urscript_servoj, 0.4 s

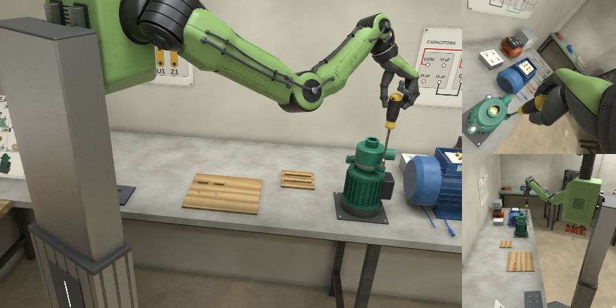R joints 47 32 71 -94 26, 607 -496 382, -12 -6 -99, 66 -75 -4, 36, tips 16 20 125, 24 71 126, 5 71 126, -10 43 58. Torso joints 923. Base. Camera -530 -760 767, 72 52 -46, 60 -80 2
servoj([0.8181, 0.5664, 1.2358, -1.6353, 0.4606])
rq_move(160)
set_thumb([0.016, 0.020, 0.125])
set_index([0.024, 0.071, 0.126])
set_middle([0.005, 0.071, 0.126])
set_ring([-0.010, 0.043, 0.058])
set_torso([0.923])
set_base([0.000, 0.000, 0.0000])

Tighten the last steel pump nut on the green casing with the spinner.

servoj([0.7611, 0.5437, 1.3211, -1.5494, -0.1481])
rq_move(163)
set_thumb([0.015, 0.022, 0.125])
set_middle([0.006, 0.072, 0.125])
set_ring([-0.010, 0.040, 0.065])
set_base([0.000, 0.000, 0.0003])
